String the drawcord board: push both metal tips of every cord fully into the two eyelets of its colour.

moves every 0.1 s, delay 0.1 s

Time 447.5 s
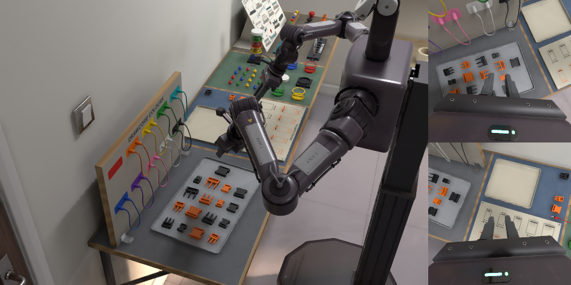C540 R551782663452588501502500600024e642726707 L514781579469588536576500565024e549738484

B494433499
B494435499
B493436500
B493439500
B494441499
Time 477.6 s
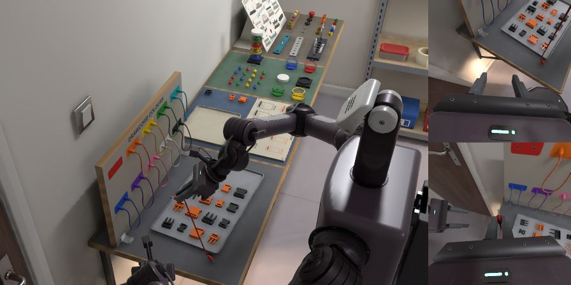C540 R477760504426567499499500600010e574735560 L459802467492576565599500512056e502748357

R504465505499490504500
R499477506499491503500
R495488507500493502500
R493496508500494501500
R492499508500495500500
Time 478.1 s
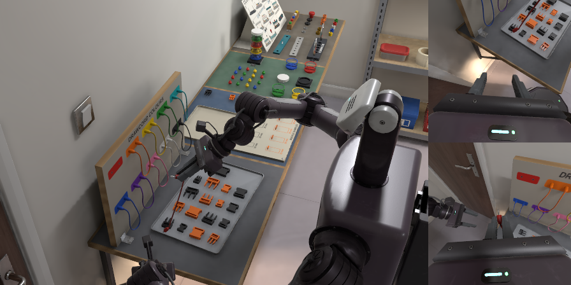C540 R476747507423563486482500598010e580731564 L459802467492576564599500512056e502748357

R493500508500495500500 L501499501
R494500508500495500500 L504500506
R495499508500495501500 L507502512
R495499506500497501500 L511504522
R497499504500498500500 L514506531500499500500
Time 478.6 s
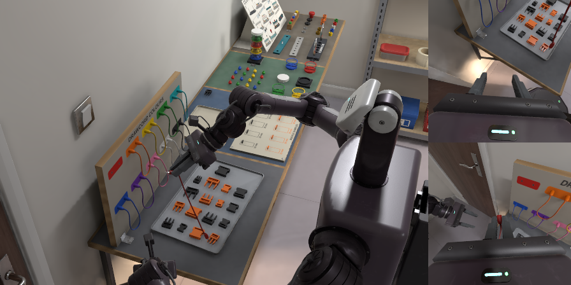C540 R472747511425562479473500596010e582731564 L460802471492576564599500512056e501751361

R499499501 L516507536
L518507537500499500500
L518507537501499500500
L518507537
L517506535500499500500
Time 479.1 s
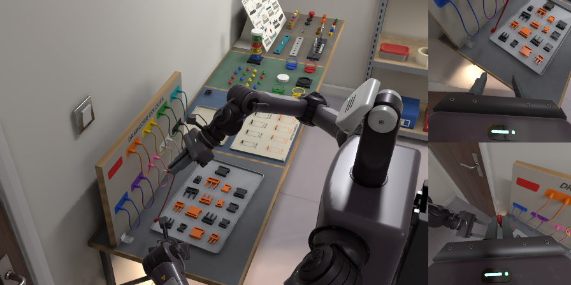C540 R471747512425563478471500596010e581731564 L470807491491576565599500514056e500758376

L515506533
L511504524
L508502514501500500500
R501499499 L504500506
L502500501
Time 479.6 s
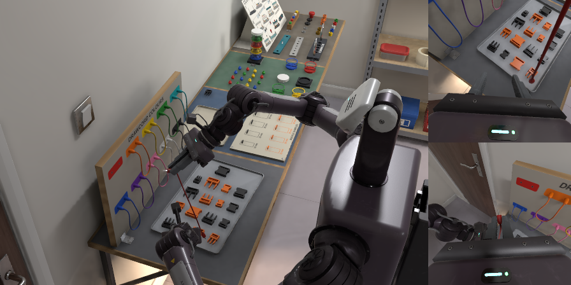C540 R471747512425563478471500596010e581731564 L476810504491575565599500515056e501761386

L501499500
hold
hold
hold
hold
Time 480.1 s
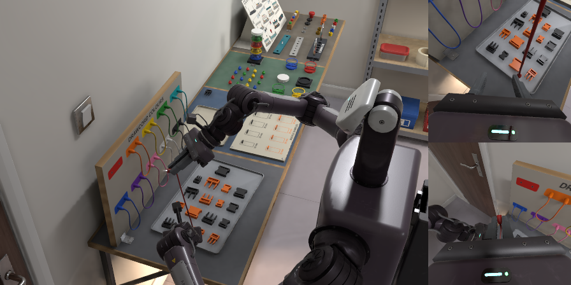C540 R471747512425563478471500596010e581731564 L476810505491575565599500515056e501761386

hold
R501499497 L500499498
hold
hold
hold
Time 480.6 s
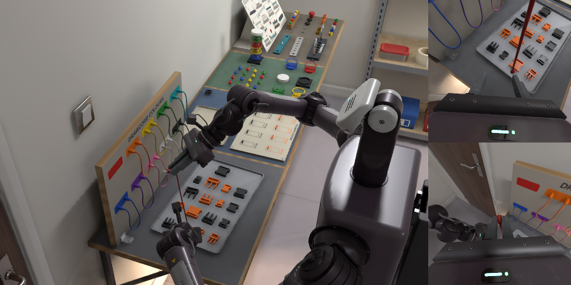C540 R471747512425563478471500596010e581731564 L476810505491575565599500515056e501761386

hold
hold
hold
hold
hold
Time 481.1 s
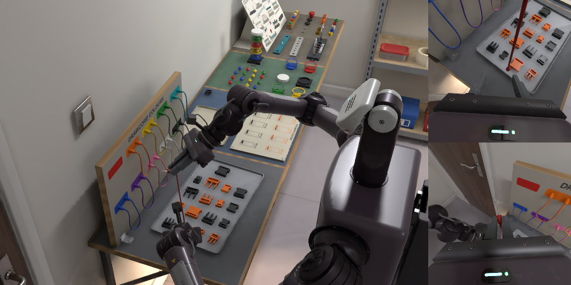C540 R471747512425563478471500596010e581731564 L476810505491575565599500515056e501761386

hold
hold
hold
hold
hold
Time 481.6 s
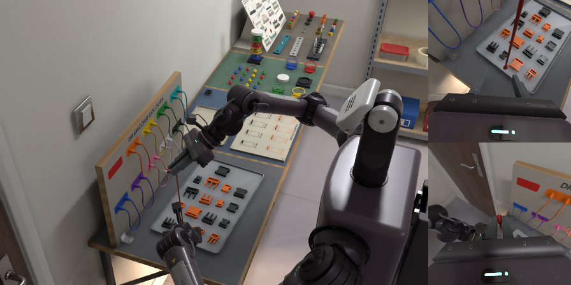C540 R471747512425563478471500596010e581731564 L476810505491575565599500515056e501761386

hold
hold
hold
hold
hold
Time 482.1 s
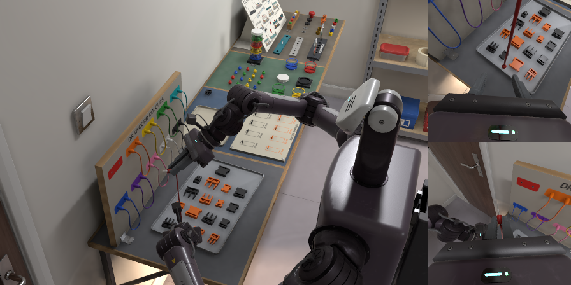C540 R471747512425563478471500596010e581731564 L476810505491575565599500515056e501761386

hold
hold
hold
hold
hold
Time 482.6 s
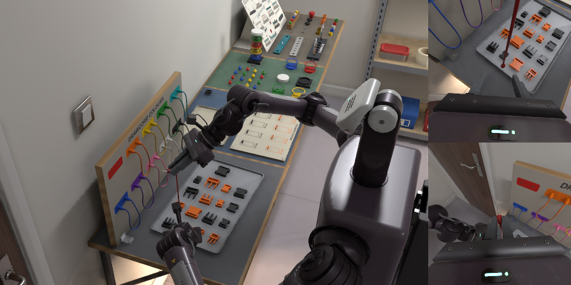C540 R471747512425563478471500596010e581731564 L476810505491575565599500515056e501761386

hold
hold
L502500504500499500470
L503501509
L502501513
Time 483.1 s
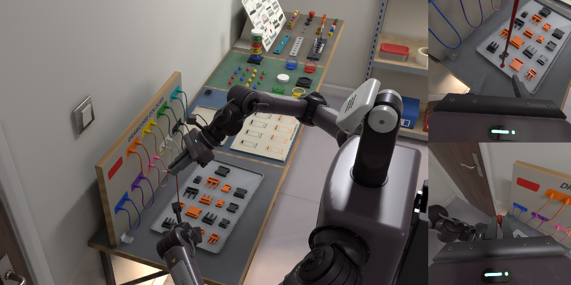C540 R471747512425563478471500596010e581731564 L476810506490575565599499515056e501761388

L501502516
L501503517
L499503514
L499502509
L500500505501500501474
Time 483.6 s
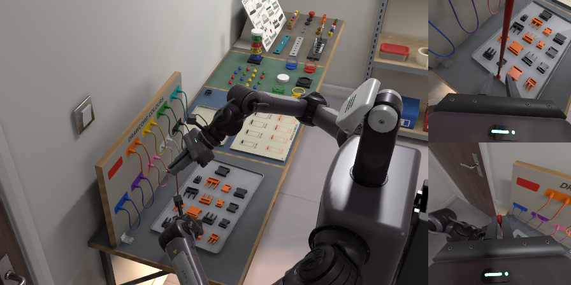C540 R471747512425563478471500596010e581731564 L476812514490575565599500515026e501762395

L500500502
L500500500500500500500
L501499499
R500499499 L500498498
R499500500499501499500 L497495495500502503500
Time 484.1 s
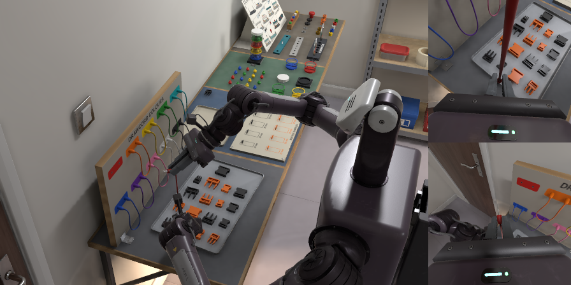C540 R471747512425563478471500596010e581731564 L476812516490575565599500515010e501762396

R497501501497502498500 L492491491501506507500
R494502502496504498500 L486485485502510512500
R491502503495506497500 L480479479502514516500
R489503504494507496500 L476475475502516519500e489481473
R489503505493508495500 L475474475502516520500e490479472
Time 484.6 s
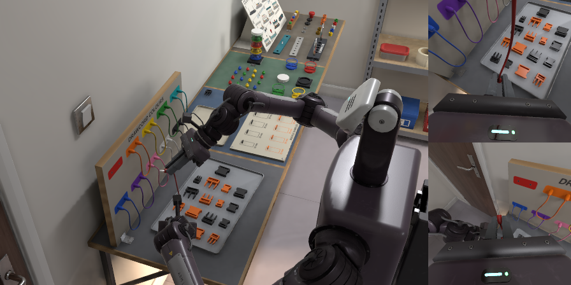C540 R468748514426564478479508597010e578732563 L468804509486571569598520498010e497756385

R490504505493508496500 L475474475501516521500
R490504506493508496500 L476474475501515522500
R489504506493508496500 L477474477501515523500
R488503506493508496500 L478474481500515523500
R487504507492509495500 L479474488500514523500
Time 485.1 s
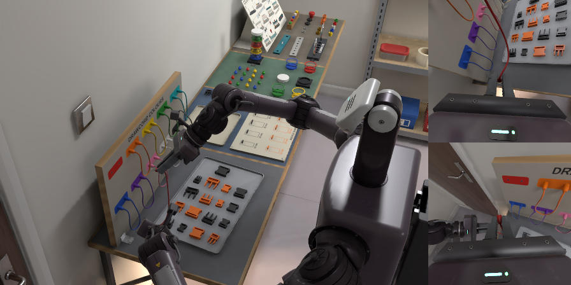C540 R461751518429567480495523597010e572732560 L454790496480562576576558472010e494746371

R486504508492510495500 L483474495500513524500
R486504508491511495500 L485474500499512524500
R486505508491511494500 L486473503498512524500
R485505509491512494500 L486474504498512525500
R484505509492512495500 L486474504498511525500
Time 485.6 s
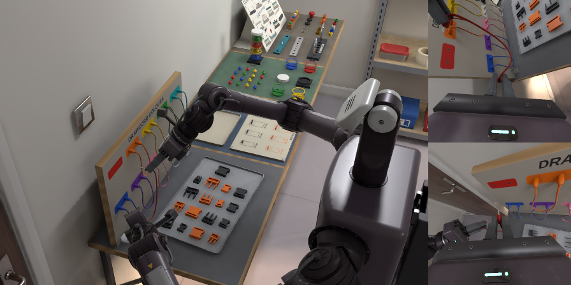C540 R453754522432571482517539591010e564732556 L444776495474552581534584457010e492739368

R483504508493510496500 L486474503497510525500
R483503508494508497500 L487474503497510526500
R482501509496505498500 L488475503497509525500
R482500508 L488476503497508523500
R486499506500501500500 L491482502497506517500
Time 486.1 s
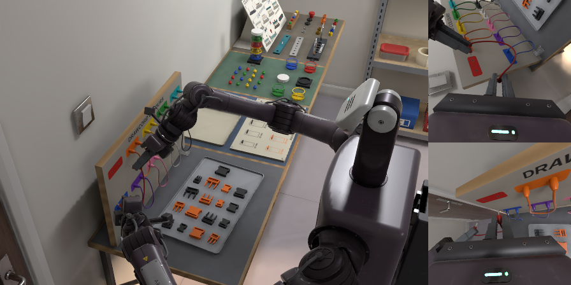C540 R442756528434574484533547582010e556729550 L437762497467542585484586451010e490734368

R491499504 L495488501498503511500
L499494500499501506500
R501498500
hold
hold
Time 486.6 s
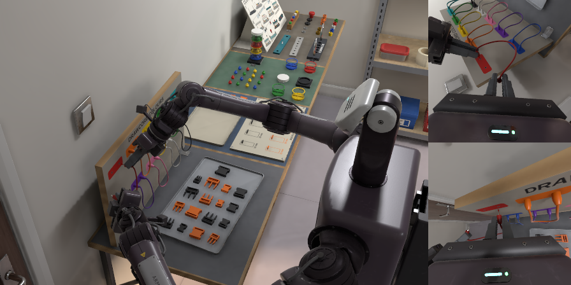C540 R438756529434574485533547582010e554728549 L434758498465539585469581450010e490733368

hold
L501499500
L501499501
R502499501
hold
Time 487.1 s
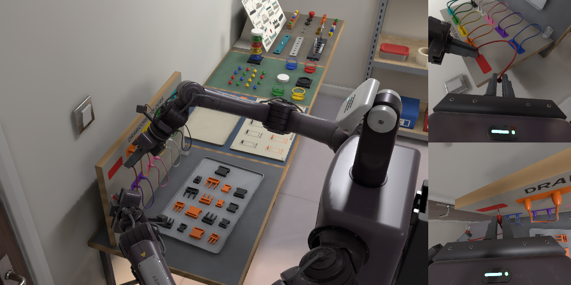C540 R438756529434574485533547582010e554728549 L434758498465539585469581450010e490733369

hold
hold
hold
hold
hold
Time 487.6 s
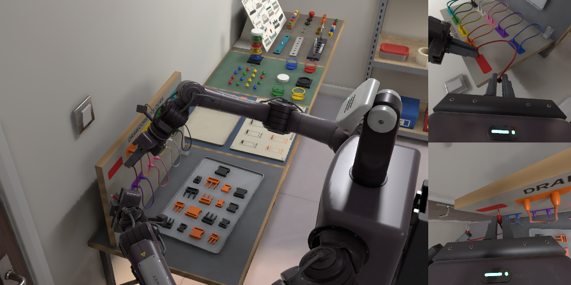C540 R439756530434574485533547582010e555728549 L434758498465539585469581450010e490733369

hold
R500499499499501499500
R499500500499503499500
R499499500500503499500
R498500500500502499500
R497499501
R497499501
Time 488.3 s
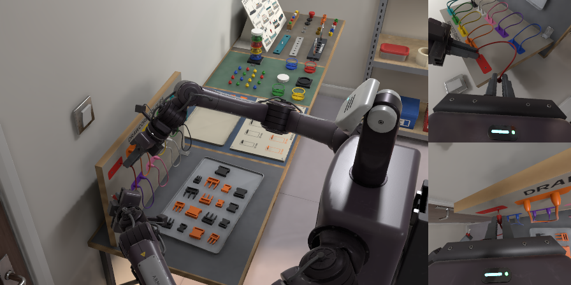C540 R437756530435575486537547580010e552726547 L434758498465539585469581450010e490733369

R497499502
R496499502
R495499503
R494499503
R495499502
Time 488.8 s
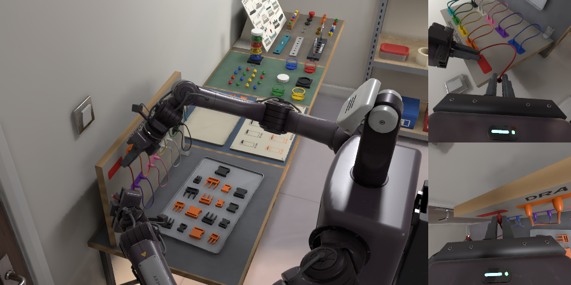C540 R435756531436575486537547580010e550725545 L434758498465539585469581450010e489733369

R495499503500501501500
R494499503
R492499504
R492499504
R493500503
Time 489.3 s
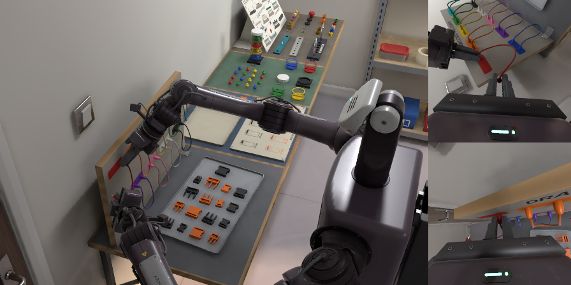C540 R434756531436576486537547580010e549723544 L434758498465539585469581450010e489733369

R492499504
R493499504
R495499503
R497499502
hold
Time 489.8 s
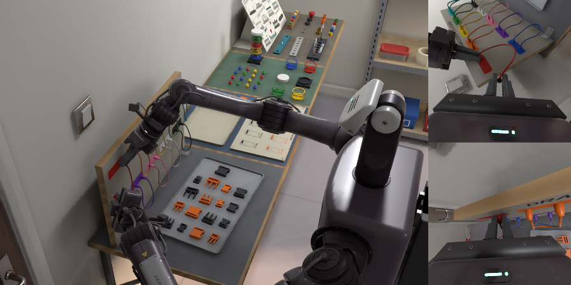C540 R433756531437576485537547580010e549723544 L434758498465539585469581450010e489733369

hold
R497499502
hold
hold
R499499501
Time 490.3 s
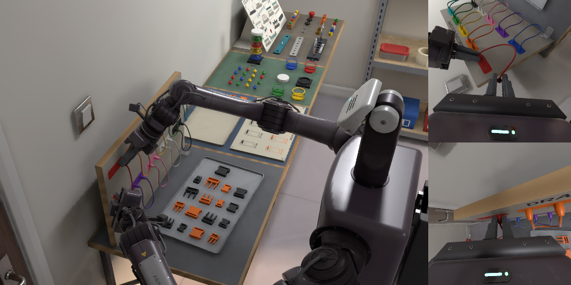C540 R433756531436576486537547580010e549724544 L434758498465539585469581450010e489733369

R501499500
hold
hold
hold
hold
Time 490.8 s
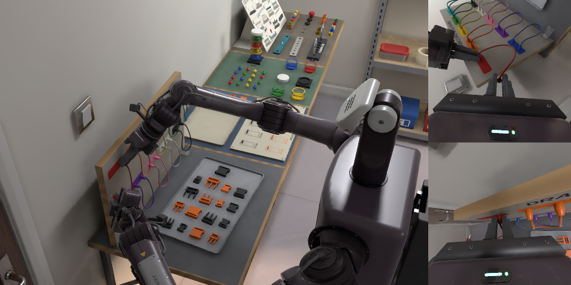C540 R433756531435575486537547580010e550724545 L434758498465539585469581450010e489733369

hold
hold
hold
R501499500500501500514
hold
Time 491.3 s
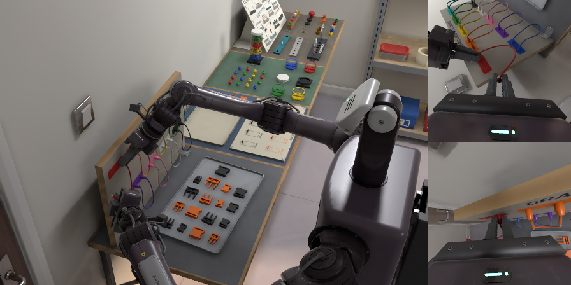C540 R433756531435575486537547580010e550724545 L434758498465539585469581450010e489733369

hold
hold
hold
hold
R503499500
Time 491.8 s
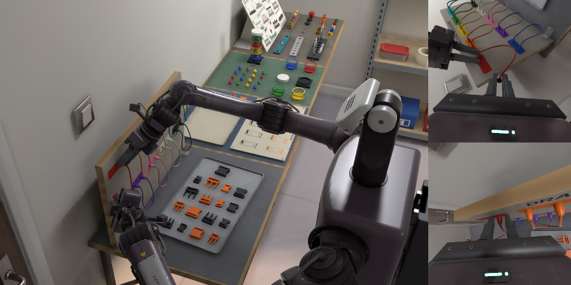C540 R433756531435575487538547580024e550724545 L434758498465539585469581450010e490733369

R508496500
R514493500e506499507
R522492502501499500500e511500512
R529496504504497499500 L502498501
R535509510507494498500 L504498507501498500500
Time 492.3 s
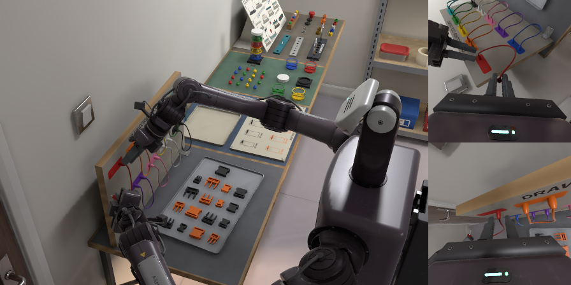C540 R440754532436575487537545581024e556725551 L434758498465539585469581450010e489733369

R537520515509492497500 L506498514502494500500e497503512
R538529518511491496500 L509497524504490501500e496507519
R539533519512490496500 L510495531506488501500
R540535520512489495500 L510496533507487501500
R539534520512489495500 L506496531506487501500
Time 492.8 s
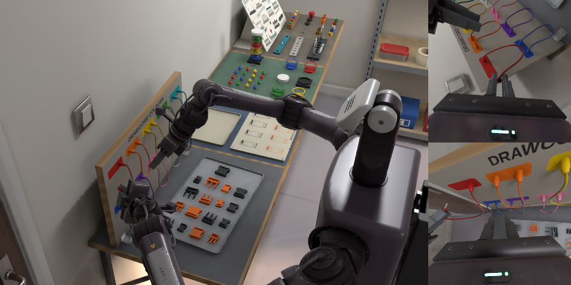C540 R461767540443582493525526593024e572731560 L437757509452532581477585452010e488738379

R539534519511489495500 L499498524504490501500
R538534518511489494500 L493497516502495501500
R536532517510489494500 L491498508501498501500
R533528515508490495500 L492498503
R526521511506492496500 L496499499
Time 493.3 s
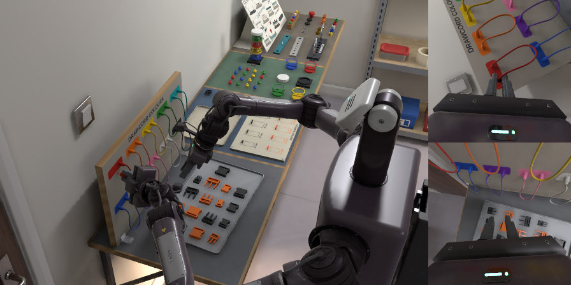C540 R481786550453588499506505600024e588734565 L435756520441528576481587454010e488740390

R517513506504495497500
R508505502
hold
hold
R500499498
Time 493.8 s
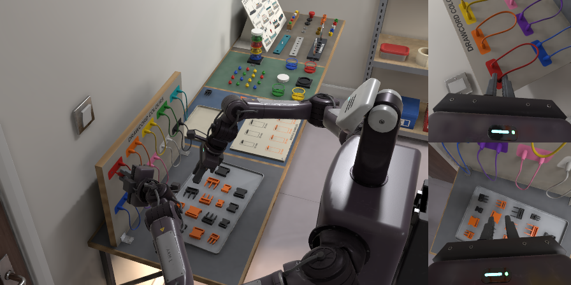C540 R487791553456590500500500600024e591734566 L435756520441527576481587454010e488740390

hold
R500499498 L501499498
R500499497
hold
hold
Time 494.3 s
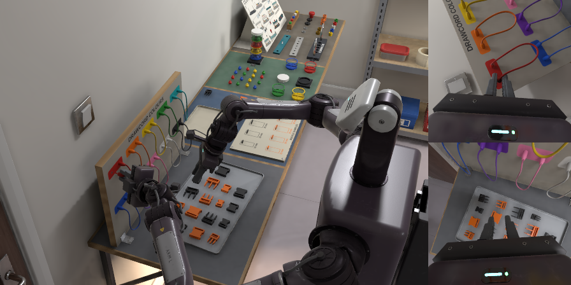C540 R487791553456590500500500600024e590735566 L435756520441527576481587454010e488740389

hold
L501499498
L500499498
L498499499
L498499499
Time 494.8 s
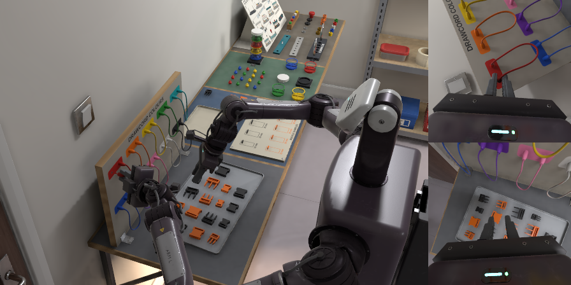C540 R487791553456590500500500600024e590735566 L434756520441527576481587454010e488740390

L498499499501500499500
L498499499
L498499500500500500500
L499498500
L499498500
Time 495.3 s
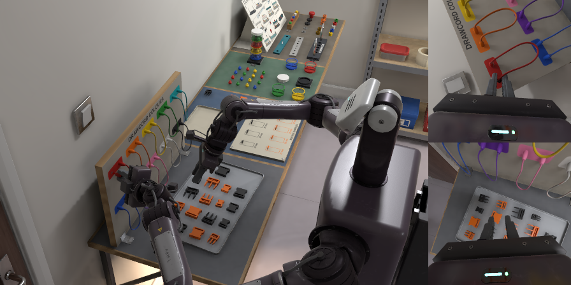C540 R487791553456590500500500600024e590735566 L433756520441528576482587454010e488740390

L498499499
L498499499
L499499499
L499499500
L498499500
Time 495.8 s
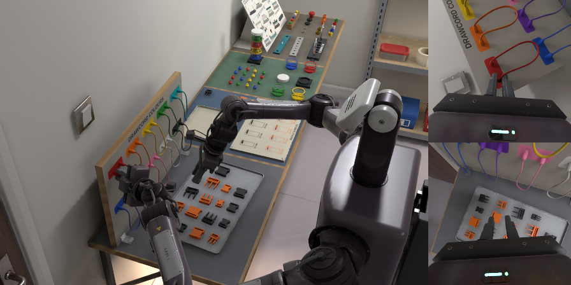C540 R487791553456590500500500600024e590735566 L432756521441528576482587454010e488740391

L498499500
L498499500
hold
hold
hold
L496499501
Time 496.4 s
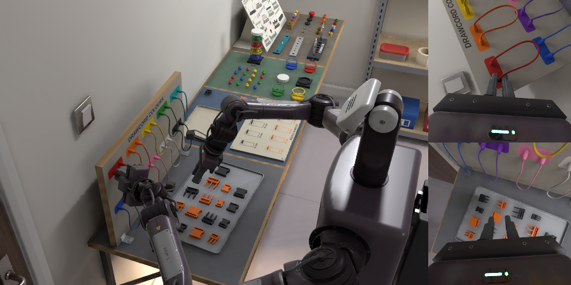C540 R487791553456590500500500600024e590735566 L431756521441528576482587454010e488740391

L494499501
L493499501
L492499502
L492498502
L493498501
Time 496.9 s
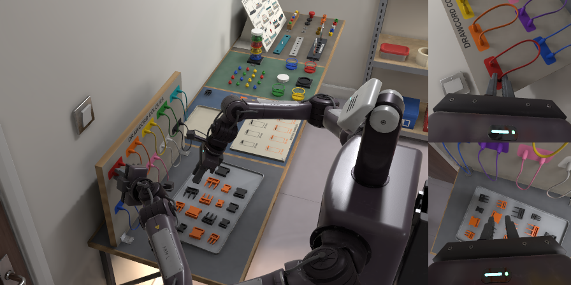C540 R487791553456590500500500600024e590735566 L430756522442528576482587454010e488740393

L492498501
L490498501
L489498502
L489498501
L490498501
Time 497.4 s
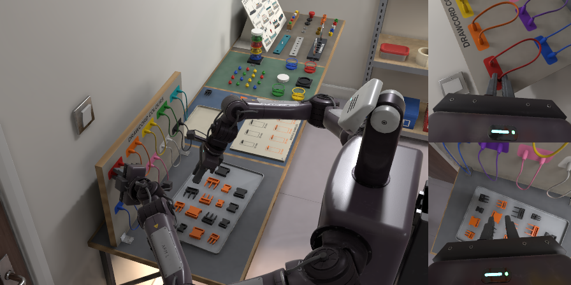C540 R487791553456590500500500600024e590735566 L429757522442528577482587454010e487739394

hold
L492498500
L494498499
L495498499
R500499499
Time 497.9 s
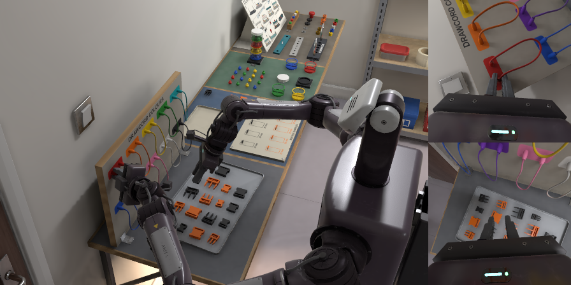C540 R487791553456590500500500600024e590735566 L429757522442528577482587454010e487740394

hold
hold
hold
hold
hold
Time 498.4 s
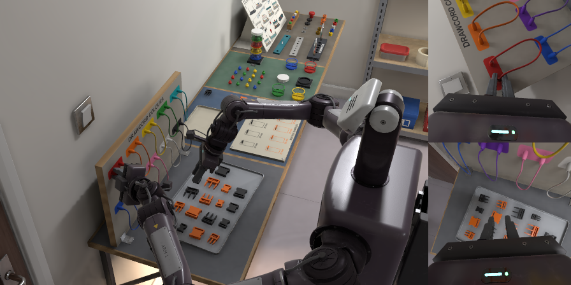C540 R487791553456590500500500600024e590735566 L429757522442528577482587454010e487740394

L497498498
L498498497
hold
hold
L501499498500500500500
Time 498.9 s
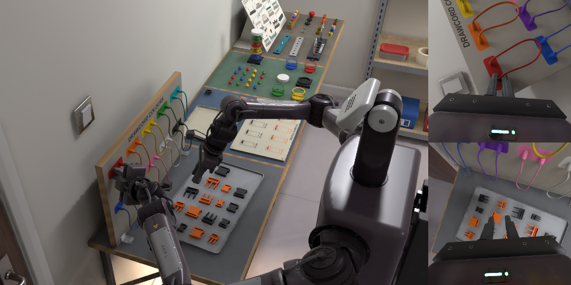C540 R487791553456590500500500600024e590735566 L429757522442528577482587454010e487740393

hold
hold
hold
L501499498500500500514
hold
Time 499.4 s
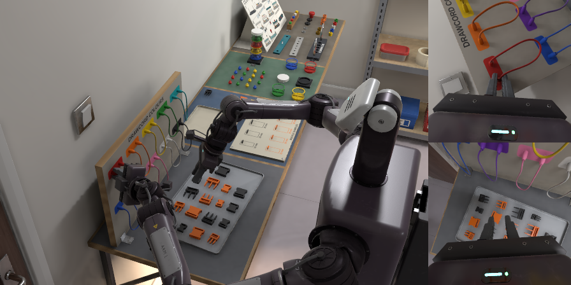C540 R487791553456590500500500600024e590734566 L429757522442528577482587454010e487740393

hold
hold
hold
hold
L501499498
L503497495
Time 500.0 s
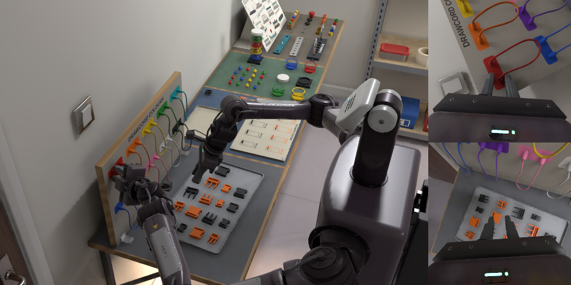C540 R487791553456590500500500600024e590734566 L429757522442528577482587454024e487740393

L507496491501499500500
L515495484
L524494479
L532493477
L536494477
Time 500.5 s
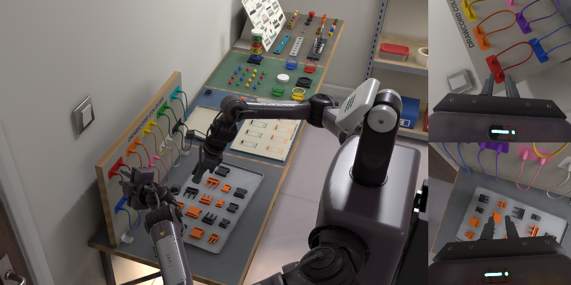C540 R487791553456590500500500600024e590734566 L439754514441528576482587455024e489740382

L531496481
L522497487
L512499494
hold
hold
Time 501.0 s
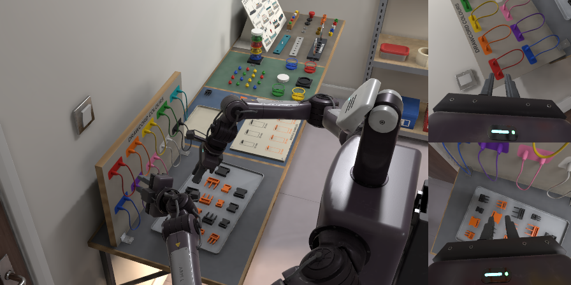C540 R487791553456590500500500600024e590735566 L449753508441528576482587455024e490741375

hold
hold
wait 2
L501498499
hold
hold
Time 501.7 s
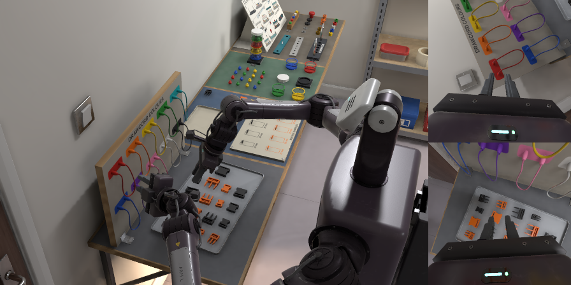C540 R487791553456590500500500600024e590734566 L449753508441528576482587455024e490741375

hold
hold
hold
hold
hold
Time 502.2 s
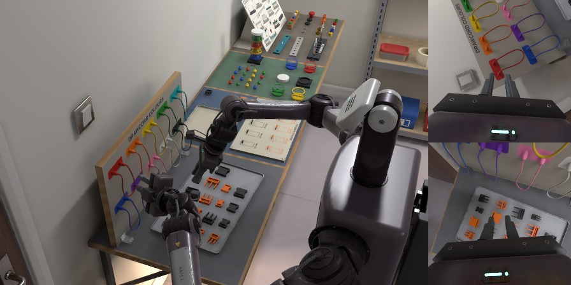C540 R487791553456590500500500600024e590735566 L449753508441528576482587455024e490741375

hold
hold
hold
hold
hold
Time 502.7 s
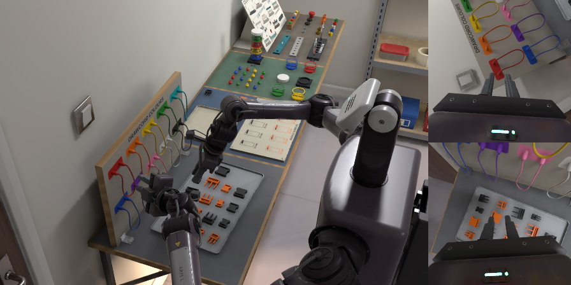C540 R487791553456590500500500600024e590735566 L449753508441528576482587455024e490741375

done
